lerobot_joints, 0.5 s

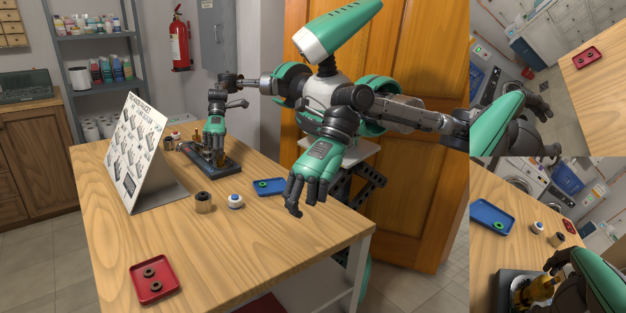R joints 96 61 -83 121 85 -48 3, 486 -74 71, 12 11 -99, 51 84 16, 55, tips 15 11 124, 24 81 126, 6 81 126, -10 40 66, -21 39 60. L joints 120 81 -90 101 -103 76 -148, 544 428 171, 0 0 -100, -98 -21 0, 40, tips 14 -19 124, 24 -74 125, 7 -74 125, -10 -40 66, -21 -39 59. Torso joints 186. Base. Camera 904 801 519, -43 -79 -43, -87 49 -3
{"right_j1.pos": 96.4, "right_j2.pos": 60.7, "right_j3.pos": -82.8, "right_j4.pos": 121.3, "right_j5.pos": 84.8, "right_j6.pos": -47.7, "right_j7.pos": 2.7, "right_grip.pos": 57, "right_thumb_x.pos": 14.9, "right_thumb_y.pos": 10.6, "right_thumb_z.pos": 124.4, "right_index_x.pos": 23.7, "right_index_y.pos": 80.6, "right_index_z.pos": 125.5, "right_middle_x.pos": 6.3, "right_middle_y.pos": 81.0, "right_middle_z.pos": 125.5, "right_ring_x.pos": -9.8, "right_ring_y.pos": 40.3, "right_ring_z.pos": 66.1, "right_little_x.pos": -21.4, "right_little_y.pos": 39.1, "right_little_z.pos": 59.5, "left_j1.pos": 120.3, "left_j2.pos": 81.0, "left_j3.pos": -89.9, "left_j4.pos": 100.8, "left_j5.pos": -102.9, "left_j6.pos": 76.1, "left_j7.pos": -147.7, "left_grip.pos": 42, "left_thumb_x.pos": 14.5, "left_thumb_y.pos": -19.2, "left_thumb_z.pos": 124.3, "left_index_x.pos": 23.6, "left_index_y.pos": -74.4, "left_index_z.pos": 125.0, "left_middle_x.pos": 6.7, "left_middle_y.pos": -74.4, "left_middle_z.pos": 125.5, "left_ring_x.pos": -10.3, "left_ring_y.pos": -40.5, "left_ring_z.pos": 66.1, "left_little_x.pos": -21.1, "left_little_y.pos": -39.5, "left_little_z.pos": 59.3, "t1.pos": 185.6, "forward.pos": 0.0, "left.pos": 0.0, "turn_left.pos": 0.0}

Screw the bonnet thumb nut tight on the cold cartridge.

{"right_j1.pos": 95.5, "right_j2.pos": 43.5, "right_j3.pos": -78.3, "right_j4.pos": 93.8, "right_j5.pos": 118.4, "right_j6.pos": -77.5, "right_j7.pos": -59.3, "right_grip.pos": 40, "right_thumb_x.pos": 16.1, "right_thumb_y.pos": 25.1, "right_thumb_z.pos": 123.4, "right_index_x.pos": 23.7, "right_index_y.pos": 71.9, "right_index_z.pos": 125.4, "right_middle_x.pos": 6.3, "right_middle_y.pos": 71.8, "right_middle_z.pos": 124.3, "right_ring_x.pos": -9.8, "right_ring_y.pos": 40.3, "right_ring_z.pos": 64.9, "right_little_x.pos": -21.0, "right_little_y.pos": 39.3, "right_little_z.pos": 58.9, "left_j1.pos": 120.3, "left_j2.pos": 81.1, "left_j3.pos": -90.0, "left_j4.pos": 100.9, "left_j5.pos": -103.0, "left_j6.pos": 76.1, "left_j7.pos": -147.7, "left_grip.pos": 42, "left_thumb_x.pos": 14.6, "left_thumb_y.pos": -19.0, "left_thumb_z.pos": 124.4, "left_index_x.pos": 23.5, "left_index_y.pos": -74.5, "left_index_z.pos": 125.0, "left_middle_x.pos": 6.7, "left_middle_y.pos": -74.4, "left_middle_z.pos": 125.4, "left_ring_x.pos": -10.4, "left_ring_y.pos": -40.7, "left_ring_z.pos": 65.3, "left_little_x.pos": -21.5, "left_little_y.pos": -39.6, "left_little_z.pos": 58.9, "t1.pos": 186.6, "forward.pos": -0.1, "left.pos": 0.1, "turn_left.pos": 0.0}
